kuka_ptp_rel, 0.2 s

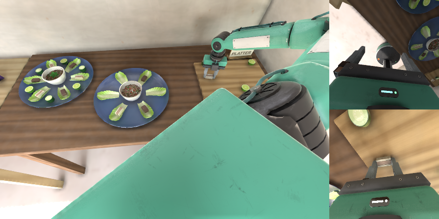R joints 35 92 -64 98 87 -60 56, 407 -633 35, 0 0 -100, -75 -66 0, 42. L joints 104 40 -90 94 101 -98 55, 609 202 351, 0 0 -100, 0 -100 0, 110. Torso joints 686. Head -40 58. Camera 107 -46 643, 40 -34 -85, -64 -77 0

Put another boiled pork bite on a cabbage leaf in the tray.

R: PTP_REL {A1 0.28, A2 0.53, A3 0.38, A4 0.47, A5 0.35, A6 -0.65, A7 -0.05}
R: GRIP(38.6)
